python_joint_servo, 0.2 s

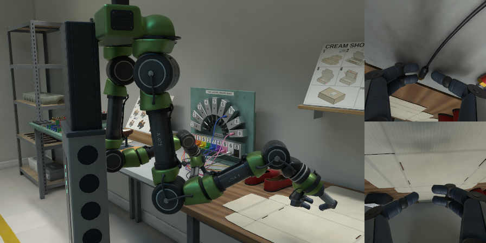R joints 35 0 121 0 -69 -131, 516 -441 124, 55 20 -81, -35 94 0, 23, tips 0 -20 130, 12 20 130, -12 20 130. L joints -4 -15 121 -8 -72 -135, 430 167 4, 5 -32 -95, 83 54 -14, 21, tips 0 19 128, 12 -19 130, -12 -19 131. Torso joints 597. Base. Camera -254 -1171 564, 40 90 -17, 92 -40 -1
right.servo_j([0.602, -0.005, 2.110, -0.004, -1.205, -2.295])
right.gripper.move(0.023)
right.move_thumb(0.000, -0.020, 0.130)
right.move_index(0.012, 0.020, 0.130)
right.move_middle(-0.012, 0.020, 0.130)
left.servo_j([-0.068, -0.257, 2.108, -0.146, -1.252, -2.362])
left.gripper.move(0.021)
left.move_thumb(0.000, 0.019, 0.128)
left.move_index(0.012, -0.019, 0.130)
left.move_middle(-0.012, -0.019, 0.131)
torso.move(0.597)
base.move(0.000, 0.000, 0.000)

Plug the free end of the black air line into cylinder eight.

right.servo_j([0.602, -0.005, 2.111, -0.004, -1.206, -2.295])
right.move_index(0.012, 0.020, 0.131)
right.move_middle(-0.012, 0.019, 0.130)
left.servo_j([-0.058, -0.251, 2.121, -0.126, -1.276, -2.391])
left.gripper.move(0.024)
left.move_thumb(0.000, 0.023, 0.131)
left.move_middle(-0.012, -0.020, 0.131)
